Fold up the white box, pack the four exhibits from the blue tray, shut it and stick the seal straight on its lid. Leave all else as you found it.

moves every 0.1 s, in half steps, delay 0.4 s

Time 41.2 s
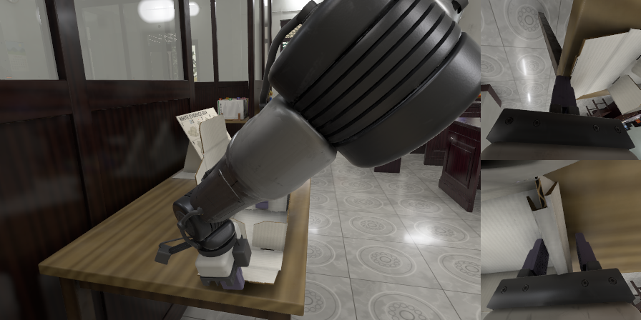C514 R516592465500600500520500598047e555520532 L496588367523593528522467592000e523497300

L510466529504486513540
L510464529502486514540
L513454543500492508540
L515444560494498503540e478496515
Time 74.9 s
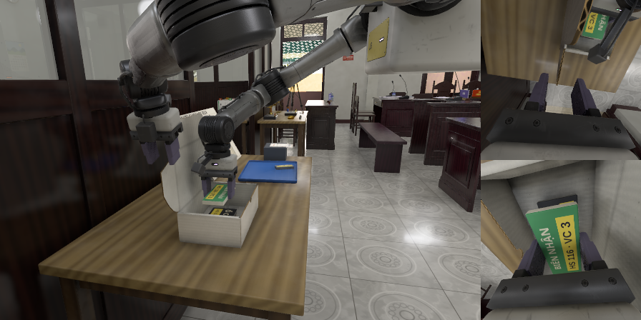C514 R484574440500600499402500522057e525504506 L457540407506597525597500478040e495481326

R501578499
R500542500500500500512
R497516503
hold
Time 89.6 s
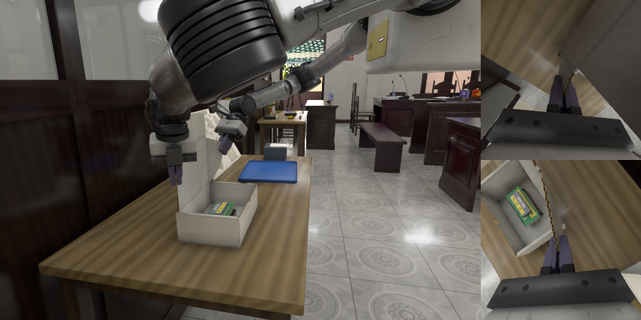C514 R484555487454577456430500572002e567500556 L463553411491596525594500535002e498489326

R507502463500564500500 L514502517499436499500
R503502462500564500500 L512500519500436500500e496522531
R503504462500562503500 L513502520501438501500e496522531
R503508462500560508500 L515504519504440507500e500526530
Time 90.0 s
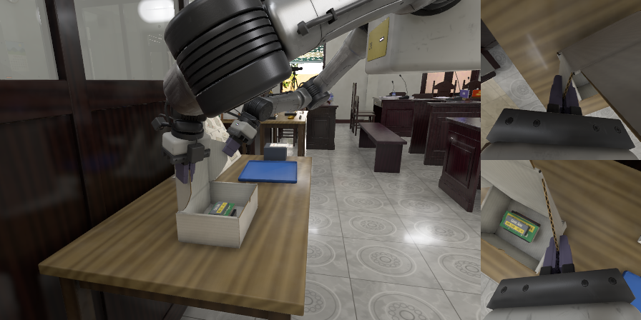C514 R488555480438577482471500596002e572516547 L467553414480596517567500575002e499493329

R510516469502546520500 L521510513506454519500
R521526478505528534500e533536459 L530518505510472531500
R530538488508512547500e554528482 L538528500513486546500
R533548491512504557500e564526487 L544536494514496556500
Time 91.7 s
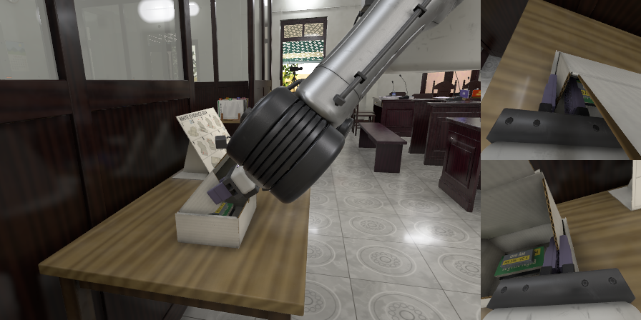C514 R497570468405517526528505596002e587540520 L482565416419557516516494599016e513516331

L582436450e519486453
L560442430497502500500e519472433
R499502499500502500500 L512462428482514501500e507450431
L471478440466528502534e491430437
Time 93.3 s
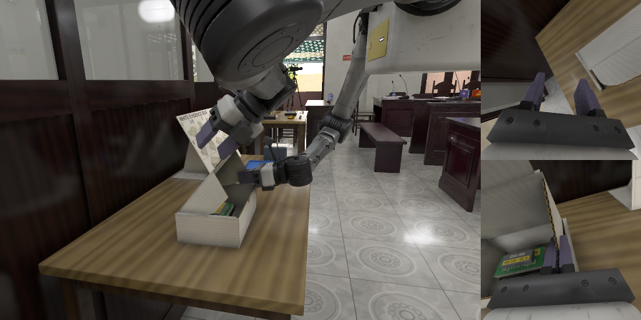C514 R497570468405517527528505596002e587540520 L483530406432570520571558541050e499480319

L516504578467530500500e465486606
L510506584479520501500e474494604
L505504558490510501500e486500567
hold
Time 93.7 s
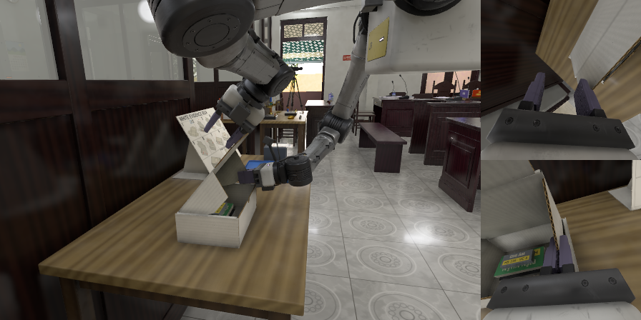C514 R497570468405517527528505596002e587541520 L487529421436575516576565497050e488475339

L500498497500500500500
L500500497
L503504500
L517520495501500504500
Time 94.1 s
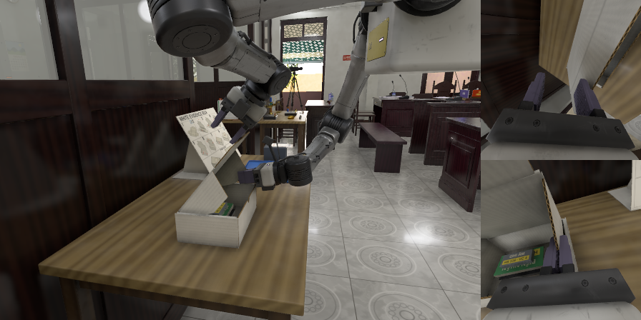C514 R497570468405517527528505596002e587541520 L489530433437577514575564483050e485474354

L530538488501500504520
L523548492499500490500
L504550496495500477500
L492548500494500470500
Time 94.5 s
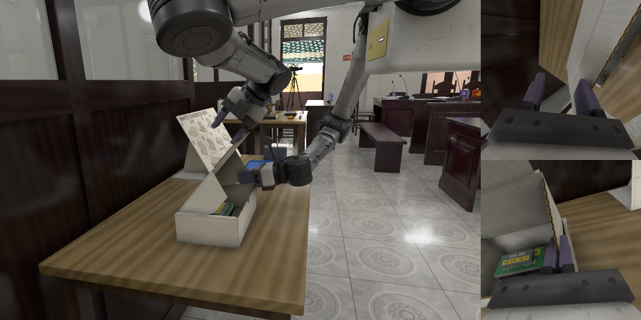C514 R497570468405517527528505596002e587541520 L490531432436576514574565484050e485476354

L490552501491500467500
L492560500491500467500
L489564500493500466500
L484556501494500467500e501506504
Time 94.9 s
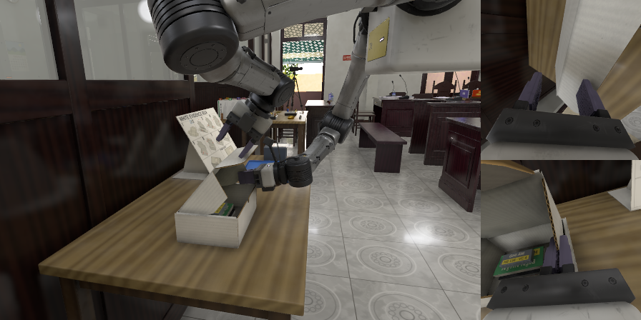C514 R497570468405517527528505596002e587541520 L492541432447584513582554482068e486480353

L479544504494500473496e500502508
L477532505496500484500
L476524503499500496495
L469518505501500507500
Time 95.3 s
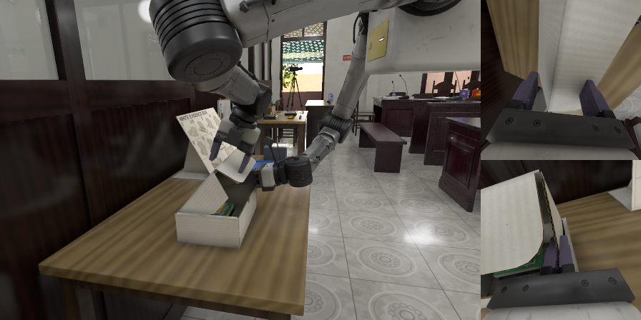C514 R497570468405517527528505596002e587541520 L490553432469595507593531479070e487483353

R500500500500500500512 L464512506504500513500
L474506505502500511495
hold
L497500500500498503495
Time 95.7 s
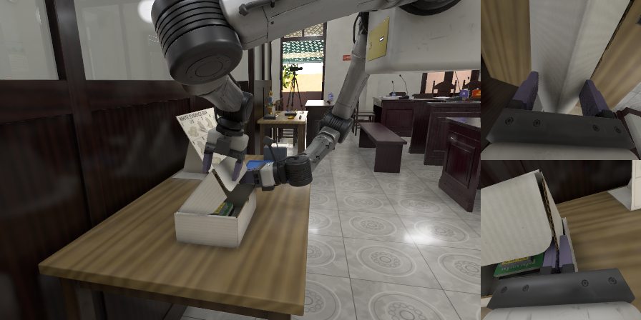C514 R497570468405518527529505596002e587540520 L484557433475597506594526479065e487484354

hold
L500500500500500500496
hold
hold
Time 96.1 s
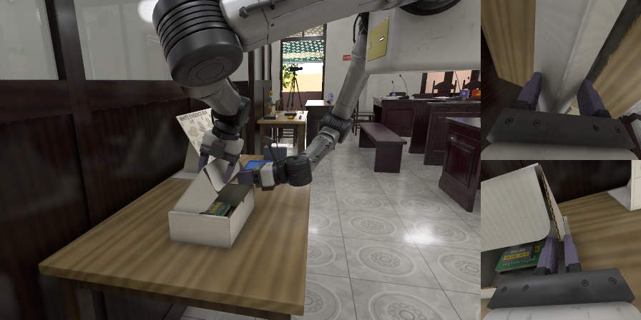C514 R497570468405518527528505596014e587540520 L481558434470595507593531479056e487484355

R547490486
R593482479e555504512
R601480518e562486543
R577478571e558464577 L503506500500500503500
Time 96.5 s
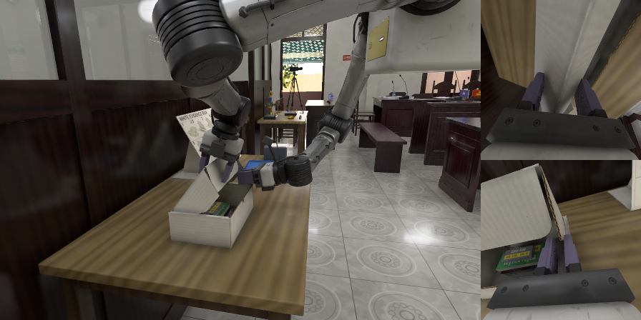C514 R497570468405517527528505596014e587540520 L481558434470595507593531479052e487484355

R542476609503498500500e545444595 L510516502502500511500
R514480618509496497500e528432597 L523528498505498523500
R496486610526490490500e511426591 L537538493507500531500
R488490601543482482500e500422585 L543542490509500536500
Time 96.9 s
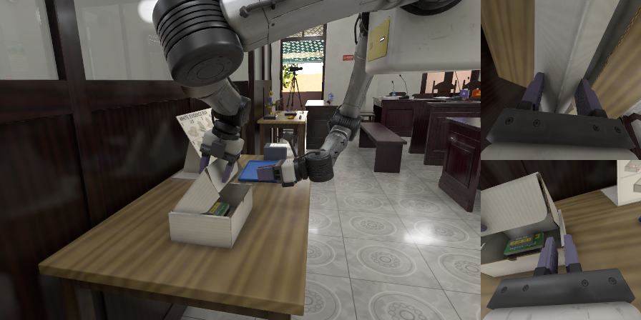C514 R516566472405518527528505596014e599537529 L482558433469595507593531479052e487484355

R483492598552478479500e496418578 L541536491509500536500
R478492597553476478516 L536528494509500533500
R480494596553478478500 L527522497506500527500
R485498596553478478500 L521518496505500520500
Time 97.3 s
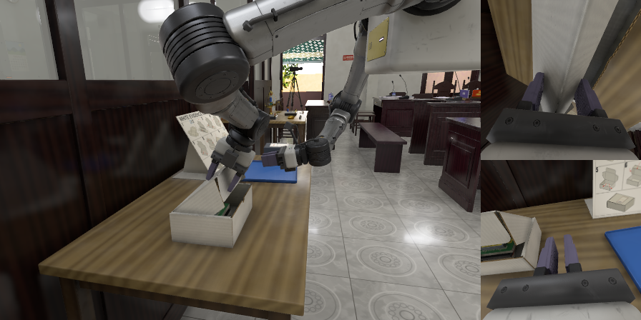C514 R517563497405521522520485597014e602521549 L488565432449586511583552481053e490493355

R495502597553478478500 L516512496500500497500
R505506599553478478500 L513506496494500473500
R517508597553478478500 L509502497491500462500e486472494
R528512594552478476500 L511502498493500463513
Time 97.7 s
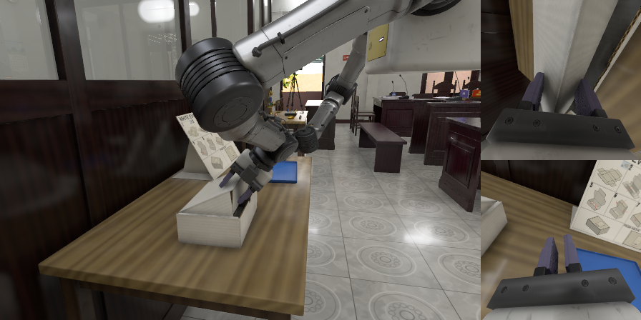C514 R513561518406529516498446584017e603504562 L493570431433573515571569485052e494501357

R536514595552478476500 L516512496494500473500
R544514593553478478500 L519522496495502480500
R546514591553478478500 L516532496
R551512589549480479500 L507538496
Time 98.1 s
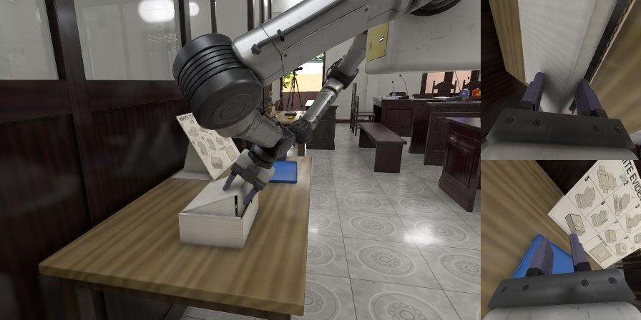C514 R516563539409540514474420554030e607490569 L496570431451586511585550482053e492498355

R560510594530488485500 L504542499
R572510597511496495500 L504540499
R579510599 L503524500
R583508595
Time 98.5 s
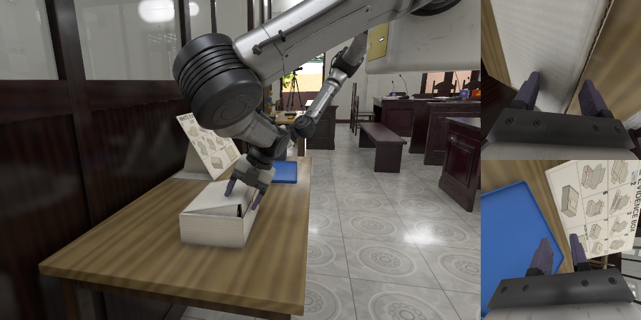C514 R526566559414549517453413515030e612479571 L499576430459590510588543480066e494500355

R587508594
R587508594
R586508595
R585510593
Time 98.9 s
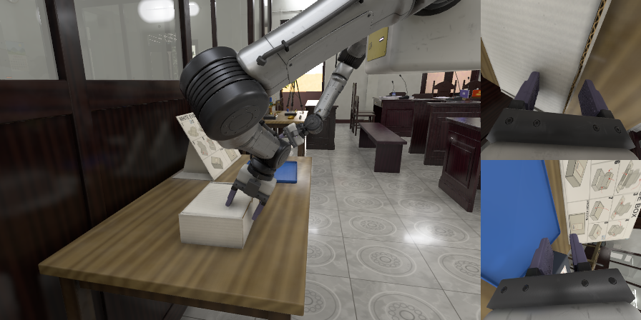C514 R543568581415550517451413509030e618471572 L499581430458590510588543480066e495503356

R577520595
R564528588
R536522554e489536494
R511508517e490512498
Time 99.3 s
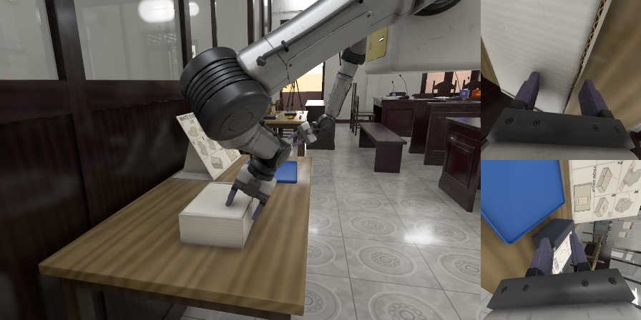C514 R562570601415550517451413509030e620470572 L499581430458590510588543480066e495503356

hold
hold
R480508505
R459514511
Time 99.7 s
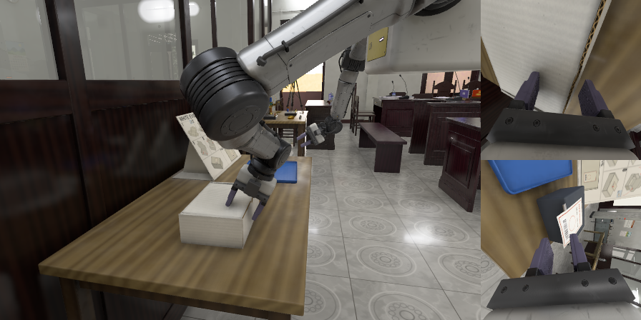C514 R570574613415550517451413509030e618477571 L499581430458590510588543480066e495503356

R449516512499500499500
R454514513
R473508509
hold
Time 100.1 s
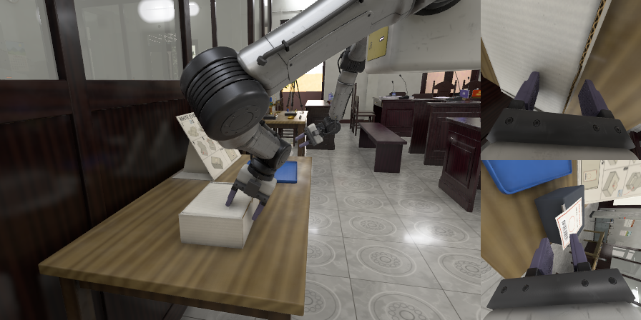C514 R566575615415550517451413510030e616480571 L499581430458590510588544480066e495503356

hold
R501500499500500500495
hold
hold
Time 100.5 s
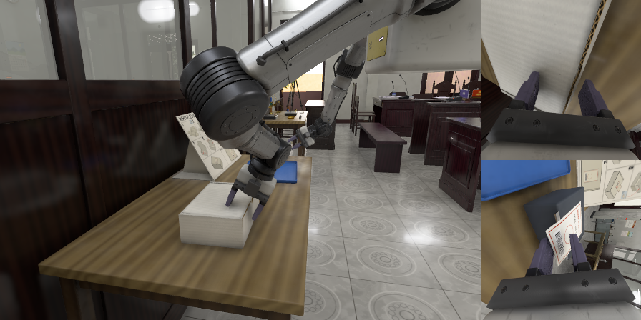C514 R560577617415550517451414510030e614483570 L499581430458590510588543480066e495503356

R501500501500500500495
hold
R500500500500500500495
hold
R501500499500500500495
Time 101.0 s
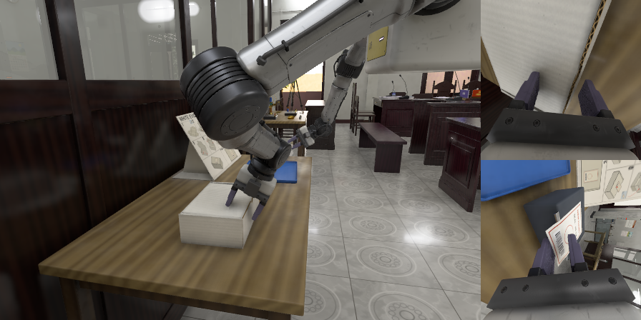C514 R560577616415550517451414510021e614483570 L499581430458590510588543480066e495503356

hold
R503500500500500500497
R501500501
R501500501500500500497
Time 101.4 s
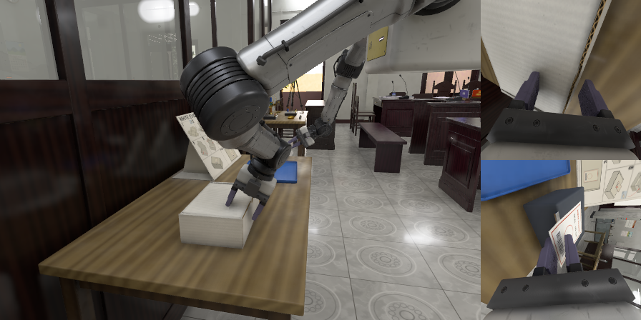C514 R559577616415550517451414510011e614483570 L499581430458590510588543480066e495503356

hold
hold
hold
hold
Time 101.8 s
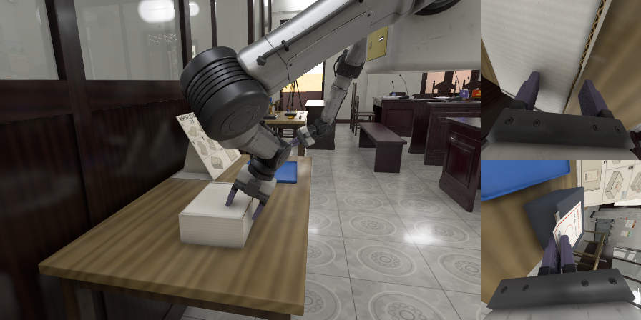C514 R559577617415550517451413510002e614483570 L499581430458590510588543480066e495503356

R493482501 L497466497496498484495
R481460504 L487428495494498473500e469438485
R472448505 L459418492495500472495e465420478
R470444506 L437432488495500472500e474428475
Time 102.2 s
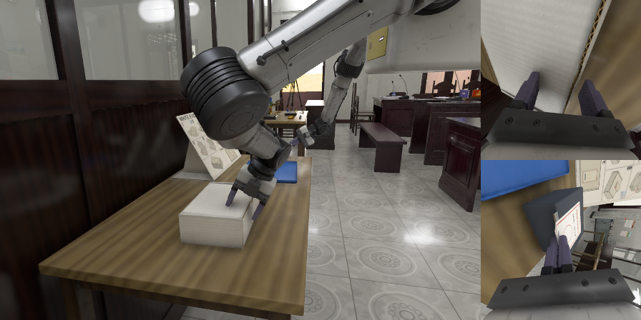C514 R559577617415550517451413510000e614483570 L499581430458590510588543480066e495503356

R467426506 L424456480494500470495
R457412504 L416476480492500471500
R453410481 L409486481494500473495
R454420450 L416492483495500474500
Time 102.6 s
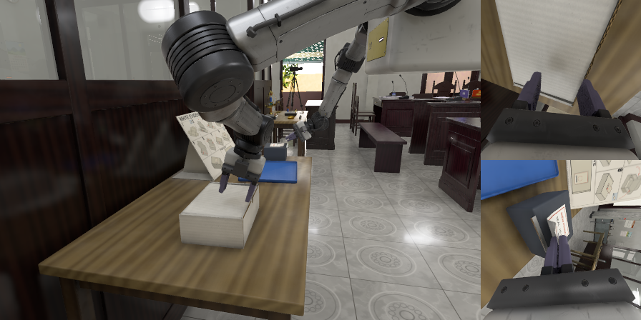C514 R554567618415550517451414510000e616474572 L491566428477597505595524480061e489489351

R452454416500500500500 L447496487498500483495
R447484396
R443500389 L501500499500500500495
R443502389
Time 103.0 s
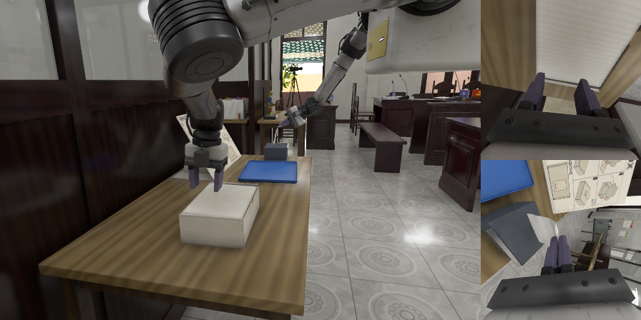C514 R544548613415550517451414510000e621460573 L473562424498600501598502479051e487482350

R443502389 L500500500499500501495
R446502389
R446502392 L500500500500500500495
R444502391
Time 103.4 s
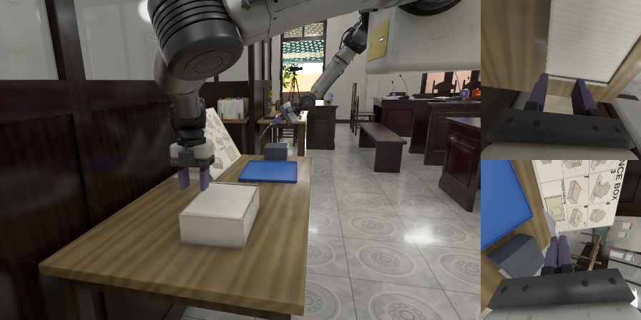C514 R532546590415550517451414510000e621459573 L471562423500600501598500479041e487482350

R443502389 L500500500500500500495
R444502391
R444500393e442558494 L500502500500500500495
R444500391e432560489
